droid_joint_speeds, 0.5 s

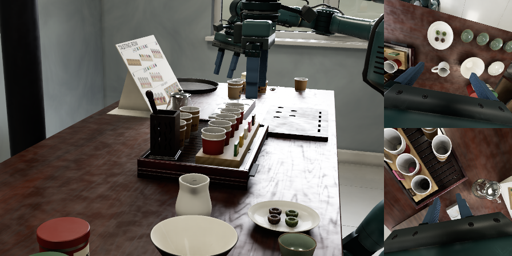R joints 96 48 -87 81 -86 82 -41, 573 -268 210, 20 16 -97, 94 -30 15, 38. L joints -17 114 31 106 116 -95 27, 381 387 301, 0 0 -100, 0 100 0, 110. Torso joints 336. Base. Camera 264 1299 476, 24 -93 -27, -97 -26 2

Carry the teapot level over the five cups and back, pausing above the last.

[-0.10, 0.23, 0.11, -0.02, -0.06, -0.44, 0.28, 0.65, 0.00, 0.00, 0.00, 0.00, 0.00, 0.00, 0.00, 0.00, 0.000, 0.000, 0.000, 0.000]
